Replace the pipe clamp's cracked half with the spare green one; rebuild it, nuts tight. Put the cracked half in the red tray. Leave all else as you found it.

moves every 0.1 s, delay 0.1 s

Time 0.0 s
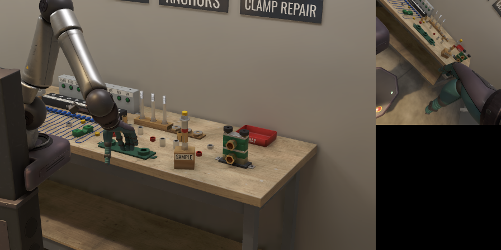C522 R447691661500600500533500594096t515488623i521606624m504606625r487607622l472604602e403584689

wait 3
Re504498500
Re508495499
R500501500e512492499
Re515490498
Re518489498
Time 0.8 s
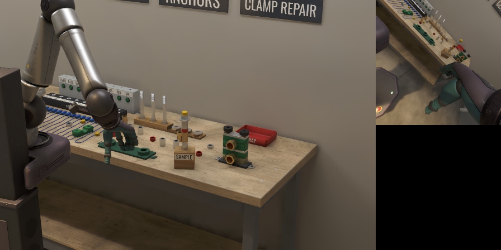C522 R447691661500600500533500594096t515488623i521606624m504606625r487607622l472604602e405583689

Re520487498
Re522486497
Re524485496
Re525485495
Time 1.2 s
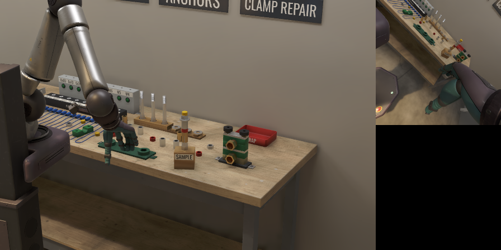C522 R447692661500600500533500594096t515488623i521606624m504606625r487607622l472604602e411579689

Re525485494
Re525486494
Re525487493
R499500500e524487493
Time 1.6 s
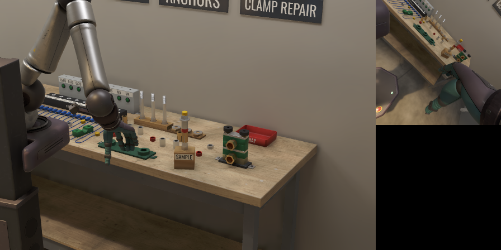C522 R447692661500600500533500594096t515488623i521606624m504606625r487607622l472604602e419575687

Re523488492
Re522488492
Re522489492
Re520490492
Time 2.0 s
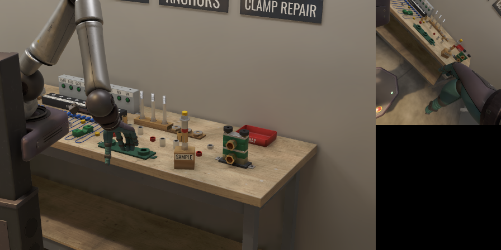C522 R447692661500600500533500594096t515488623i521606624m504606625r487607622l472604602e428570684

R499499501e517492493
Re513493494
hold
R499499500e507496497
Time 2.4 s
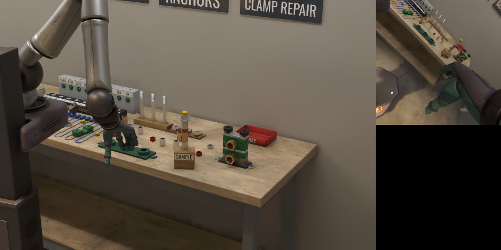C522 R447692661500600500533500594096t515488623i521606624m504606625r487607622l472604602e433568682

hold
hold
hold
hold
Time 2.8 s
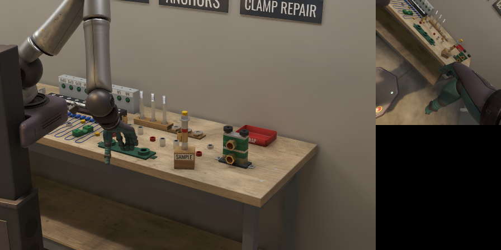C522 R447692661500600500533500594096t515488623i521606624m504606625r487607622l472604602e434567681

hold
B501497500
B503489500
B505478500
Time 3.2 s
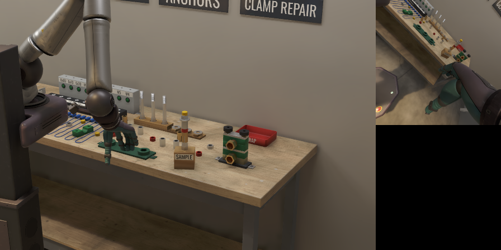C522 R448691661500600500533500594096t515488623i521606624m504606625r487607622l472604602e436567681

B507467500
B510458500
B512450500
B513444500
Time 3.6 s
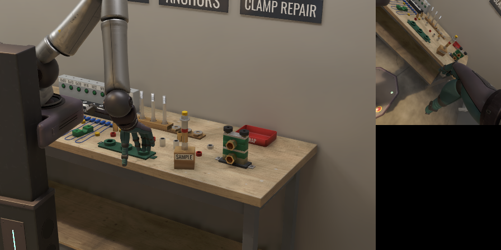C522 R466691659500600500533500594096t515488623i521606624m504606625r487607622l472604602e453567679

B514439499
B515436499
B516435500
B516435500
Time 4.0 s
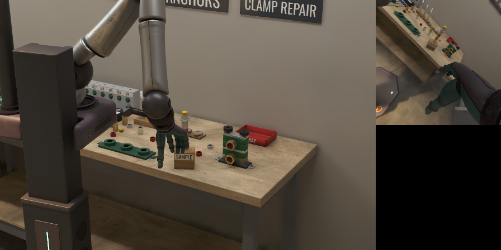C522 R494692656500600500533500594096t515488623i521606624m504606625r487607622l472604602e481567676

B515436500
B514439500
B513445500
B511452500
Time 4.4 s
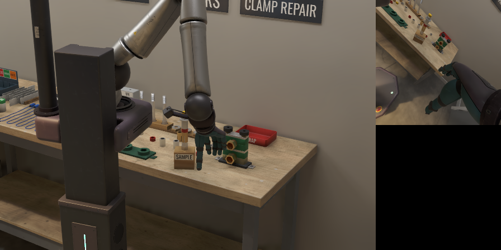C522 R522692653500600500533500594096t515488623i521606624m504606625r487607622l472604602e508567674

B509459500
B507468500
B506478499
B503489500
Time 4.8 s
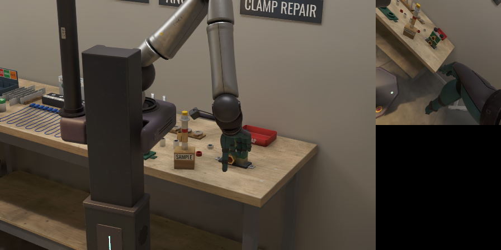C522 R536692651500600500533500594096t515488623i521606624m504606625r487607622l472604602e523567672

hold
hold
hold
hold
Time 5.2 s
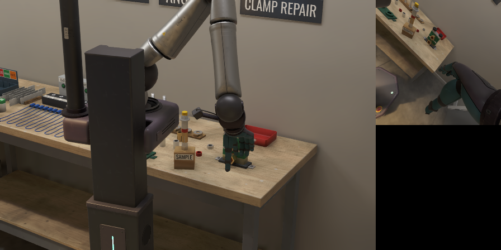C522 R536691651500600500533500594096t515488623i521606624m504606625r487607622l472604602e524567672

hold
hold
hold
hold
hold
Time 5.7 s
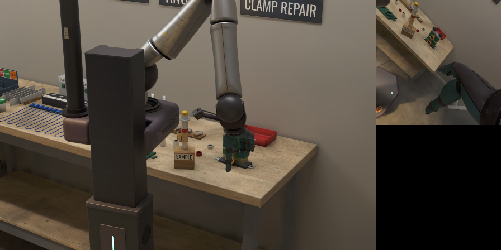C522 R537691651500600500533500594096t515488623i521606624m504606625r487607622l472604602e524567672

Ri501500500r500492501l500499501
Ri502500500m501500500r500462496l502480507
Rm502500500r502438471l505448498
Rm502500500r502448450l507438471
Ri501500500r503476452l505461452
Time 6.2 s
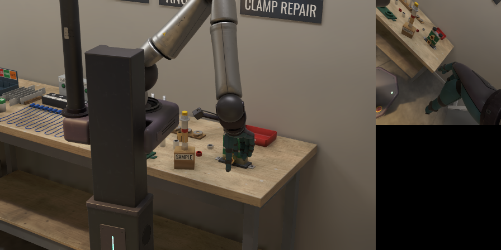C522 R537691651500600500533500594096t515488623i523605624m505606625r488552604l475563606e524567672

Rl502488464
Rl500501484
Rr500500498
R499500507500504500500t500511501i500485501m500488500l500501497
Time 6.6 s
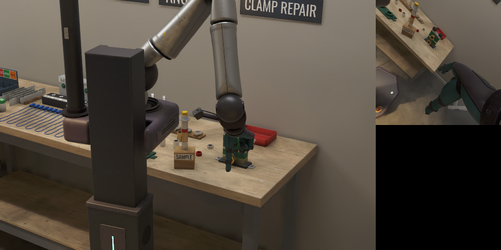C522 R537691651500600500533500594096t515488623i524605624m506606625r490540567l479539561e524567672

R500502519500512500500t500512501
R501503535500525500500t500513501i500488500m500488500
R501504549500540500500t500512500i500489500m500488500
R500504555500550500500t500512500i500488500m500488500
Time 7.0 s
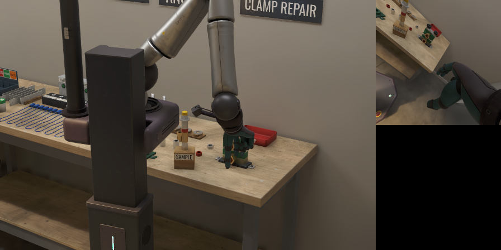C522 R537692658500600500548500588074t515501624i524589625m506593625r490540566l478539560e522565674

R498504551500553500500t500511500i500490500m500488500e475483535
R497504544500552500500t500504500m500495500e479490549
R497503534500544500500t500503500m500495500e483495549
R497502523500534500500t500503500e486498541
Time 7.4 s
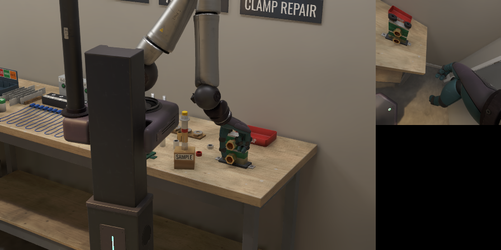C522 R538694675500600500590500544051t515513625i524578626m506580625r490540566l478539560e513560689

R498501515500525500500t500499500m500499500e488498530
R499501511500520500500t500510499i500495499m500495499r500500498l501500499e489499524
R500501510500517500500t500502500i500499500m500499500r500500499l501500500e489499522
R500500511500516500500t501511499i500495500m500495499r500500498l500500499e489499522
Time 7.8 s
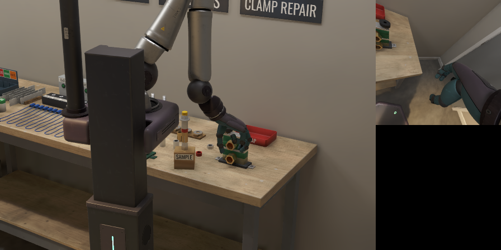C522 R537694680500600500598500520041t515519624i524575625m506575625r490540565l479539559e509559697

R500500510500516500500t500497500i500503500m500502500r500500501l500500501e488499522
R499501510500516500500t500497500e486503532
R499502510500516500500i500503500e480513555
R499502511499517500500e470523577
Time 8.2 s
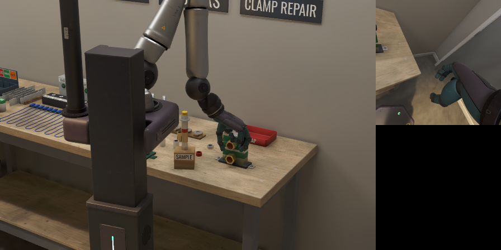C522 R537695683499600501600501505044t515518624i524577625m506577625r490540566l479539560e507559703

R500501512499518500500e458531587
R501499512499519499500e450533582
R501499512500519499500e446531568
R501499512500520499500e448526551
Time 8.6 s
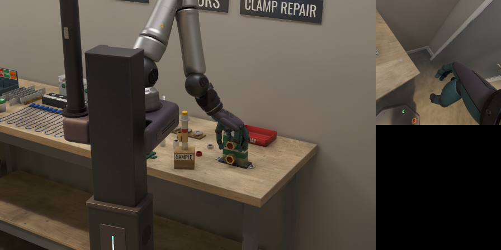C522 R537695687499600500598501483045t515517624i524577625m506577625r490540566l479539560e492569732

R501500511500520499500e452520537
R501500512500522499500e455514526
R501501518499533499500e454507516
R501502526500546500500
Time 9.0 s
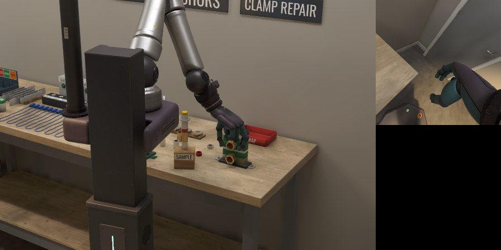C522 R537695691499600500591501459045t515517624i524577625m506577625r490540566l479539560e477575742

R501503533500558500500
R500503537499565500500
R501502538499568500500
R501501537499570500500e572484460
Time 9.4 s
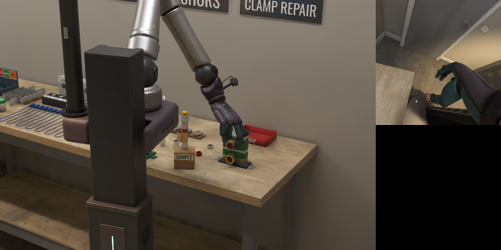C522 R537697702500600501547501412045t515517624i524577625m506577625r490540566l479539560e477570738

R501501537499569500500e587490451
R502500535500567500500e594498442
R502500535500565500500e595508435
R503500535501565501500e593517427
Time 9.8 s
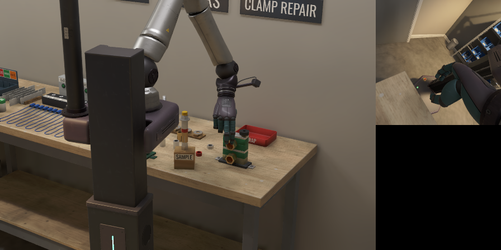C522 R537698714501600499475499403045t515517624i524577625m506577625r490540566l479539560e505569723

R503501536501567501500e589527420
R503501538502569500500e581536414
R503501539502570500500e570542412
R503501541502571500500e557545413
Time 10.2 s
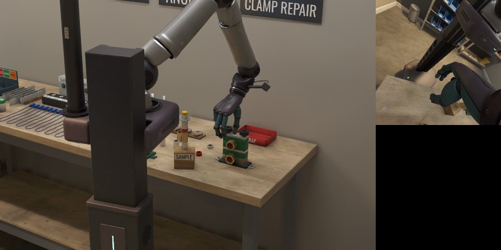C522 R538699726501600499417500444045t515517624i524577625m506577625r490540566l479539560e531578699

R503501542502571500500e544545419
R503501544502571500500e532542427
R502501548502571500500e521535438
R502502551502571500500e514530449
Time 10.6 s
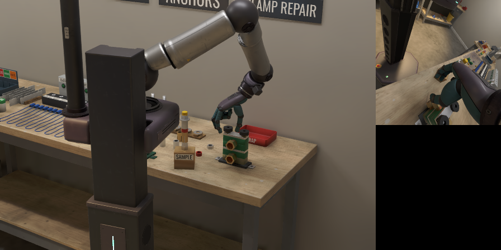C522 R538700739501600498401501516045t515517624i524577625m506577625r490540566l479539560e543591677

R502503555502570500500e510527461
R502503558502566500500e508523476
R502502556502556500500e506516492
R502501550503543499500e504509505
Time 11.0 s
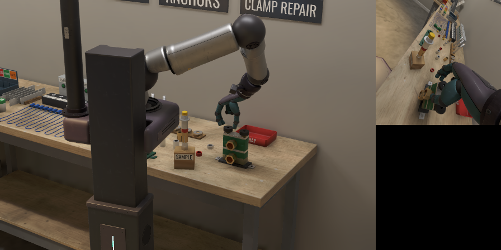C522 R539702757500600498436502577045t515517624i524577625m506577625r490540566l479539560e546599669

R501500537503528499500e502504509
R501500522503516499500
hold
hold
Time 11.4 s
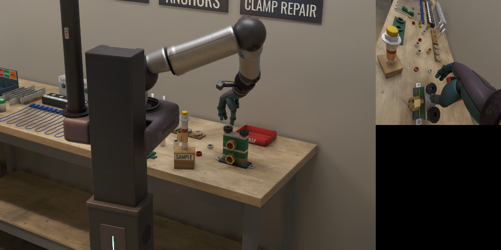C522 R539702766500600499456500590045t515517624i524577625m506577625r490540566l479539560e546600671

R499499500
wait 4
R498499499
hold
hold
hold
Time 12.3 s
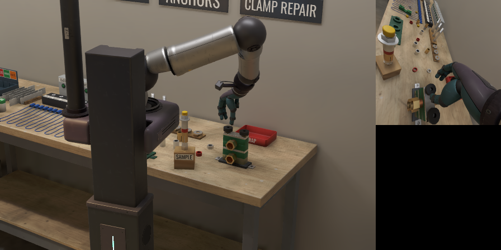C522 R539702766500600500457500590045t515517624i524577625m506577625r490540566l479539560e546600671

R500507497e503508498
R502515495e506518495
R502522495e509527494
R501523497e509529494
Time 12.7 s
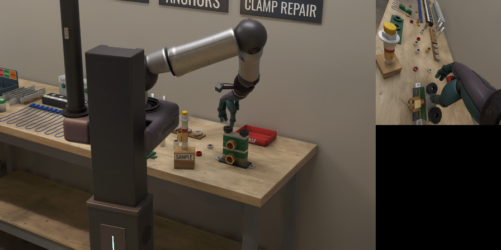C522 R539705766500600500457500590045t515517624i524577625m506577625r490540566l479539560e547601671

R499517499e506521497
Re503512499
hold
R499500499
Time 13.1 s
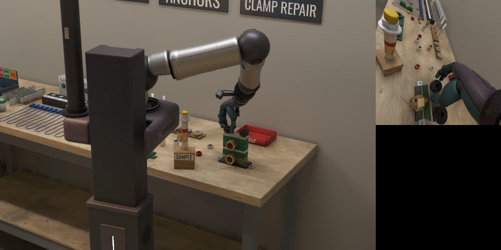C522 R540710765500600500457500590045t515517624i524577625m506577625r490540566l479539560e549609669

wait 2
Rt500506500i500495500m500496500
hold
R499499500499499500500i500495500m500496500
R499499500499498500500t500504500i500495500m500496500
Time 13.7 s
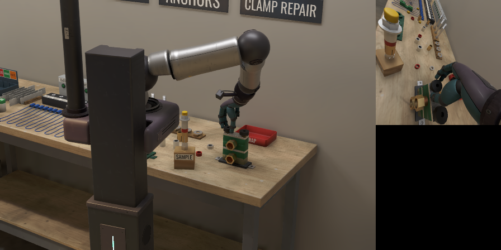C522 R540710765500600500457500590036t515522624i524573625m506574625r490540566l479539560e549609669

R499499500500493500500t500503500i500495500m500496500
R499499499500486500500t500503500i500495500m500496500
R499499499500474500500t500499500i500499500m500496500
R499499499500462500500m500496500
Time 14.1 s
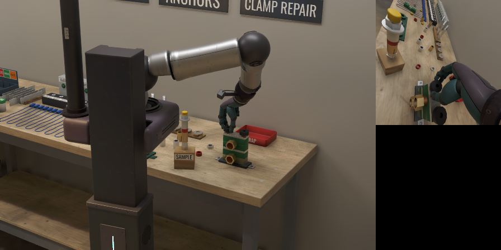C522 R540710765500600500452500588030t515523624i524569626m506570625r490540566l479539560e549611669

R499500499500448500500t501517496i499490498m500493498r500500498l500500499
R499499498500438500500t503535487i498482494m500485493r500500497l500500497
R499499499500432500500t505546478i497476491m499479490r500500497
R499499499500430500500m499479490r500500497l501500497
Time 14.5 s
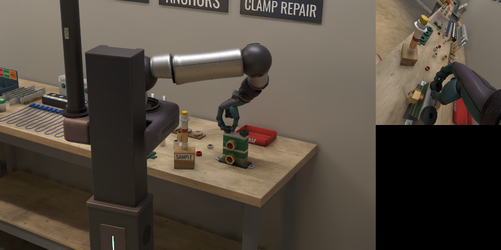C522 R540711765501600500411501546025t517526624i524566625m506567625r490540564l479540558e552623679

R499498500500435501500t504544478i496476491m500478490r500500497
R498498500500442501500r500500497l501501498
R498498500499455500500t503543478r500500497l500500498
R498499500499467500500
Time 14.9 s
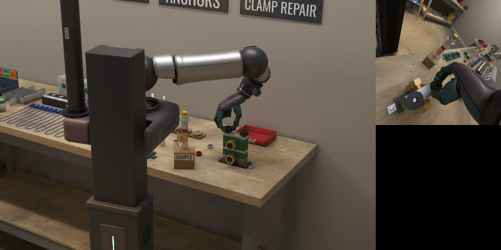C522 R540710765500600501402500479024t517527624i524566625m507567625r490540561l479540555e550627695

R498499499499480500500r500501497l500500498
hold
hold
Rr499501499l500501498
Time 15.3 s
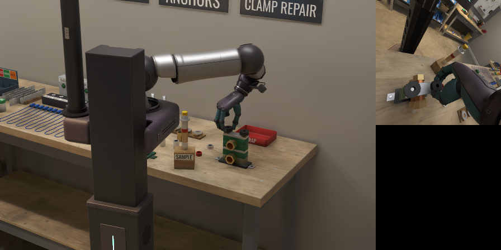C522 R540710765500600500410500457024t516527624i524566625m507567625r490541558l479540553e549627700

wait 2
Rt501524492i499488497m499488496
Rt501500500i500499500m500499500r501500500l500499501
Rt500498500i500502500m500502500
Rt500497500i499504500m500504500
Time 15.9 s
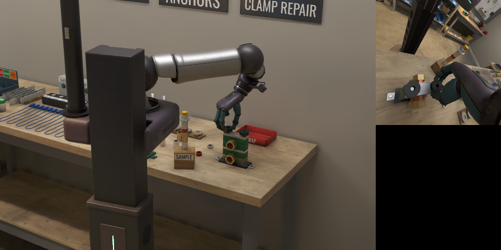C522 R540710765500600500410500457029t517524624i524567626m507568625r491541557l478540552e549627700

R499499500t500491500i499511500m500511500r500499502l501500502
Rt499490500m500509500r499500504l501498503
Rt499494500i500506500m499504500r499499503l501499505
Rt499499500r499501504
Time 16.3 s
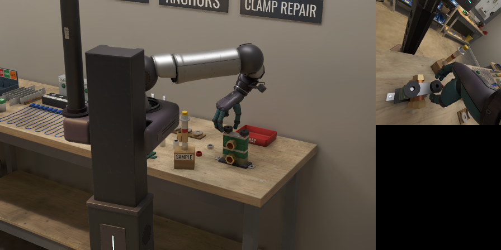C522 R540710765500600500410500457048t516515624i523577626m507578625r490541560l479539555e549627700

Rr500500504l500500502
Rr500501503l500500502
Rt500501500r500500502
Rr500500502l500500502
hold
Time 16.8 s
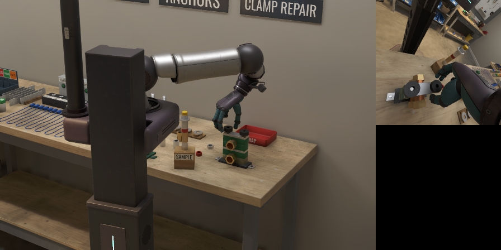C522 R540710765500600500410500457046t515516624i523577626m506577625r490541566l478539560e549627700

Rr500499501
hold
R496500499
R491502498
R485502500
R481502503
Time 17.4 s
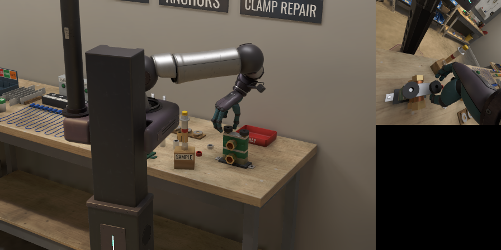C522 R538711765500600500410500457046t516516624i523577626m506577625r490540566l478539560e549626700

R478500504
R474500501t498504500
R474500494t498507500
R477499485t500510500
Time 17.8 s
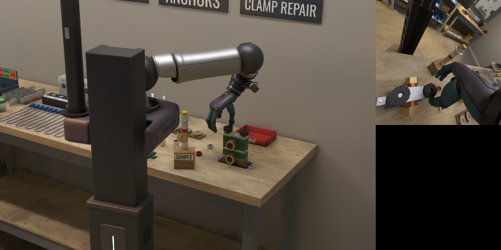C522 R532711766500600500410500457053t513509624i523577626m506577625r490540566l478539560e549626701

R485499479t503512500
R496499474t506511500
R507499476500501500500t508508500
R518500481t509502500
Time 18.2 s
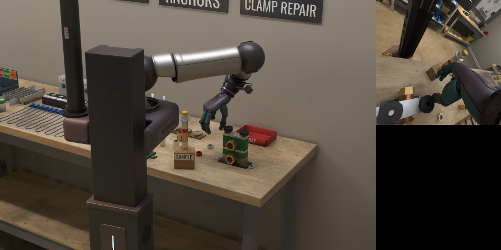C522 R528711760500600500410500457038t511524624i523577626m506577625r490540566l478539560e550624695

R523500491t508497500
R525500501t506493501
R520500511t502492501
R512500519t498490501
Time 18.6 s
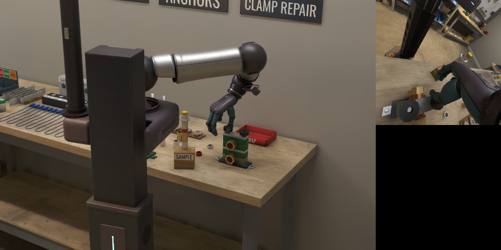C522 R535711758500600500409500457037t522525624i523577626m506577625r490540566l478539560e550624693

R502500523t495490501
R491499523t493492500
R481499517t490495500e497506513
R475499509t490501500e499504506
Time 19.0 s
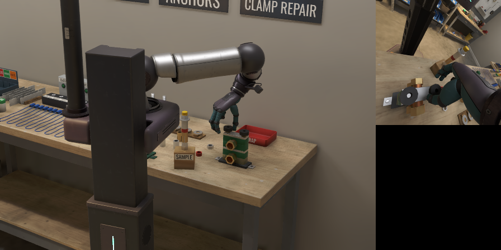C522 R535711765500600500409500458053t520508624i523577626m506577625r490540566l478539560e549626700

R474499497t491506500e501500496
R477499487t495510499
R485499479t499512499
R496498475t504511500
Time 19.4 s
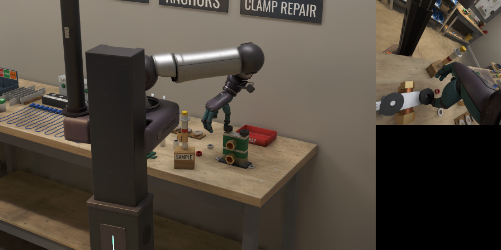C522 R528711764500600500410500457050t506512623i523577626m506577625r490540566l478539560e549625698

R507499476t507509500
R517500481t509505501
R523500490t510499501
R525500501t509494502
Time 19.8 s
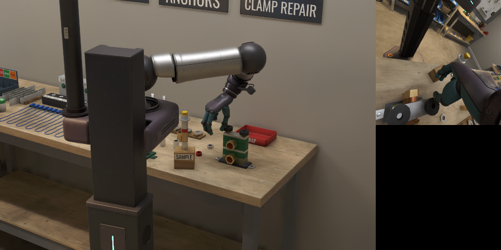C522 R531710758500600500410500457034t513528623i523577626m506577625r490540566l478539560e550624693

R521501511t506489502
R513501520t501487502
R502500524t497487501
R491499523t494490501
